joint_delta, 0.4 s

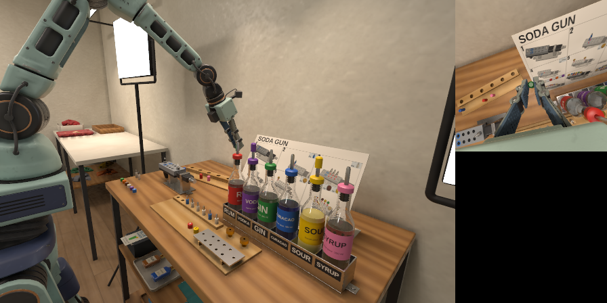R joints 12 25 -1 104 15 21 -22, 637 -110 245, 50 -2 -86, -6 -100 -1, 14. Torso joints 447. Base. Camera 63 -734 422, 63 74 -24, 77 -64 1

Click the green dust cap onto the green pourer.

R572478474462505566485486 B500500500
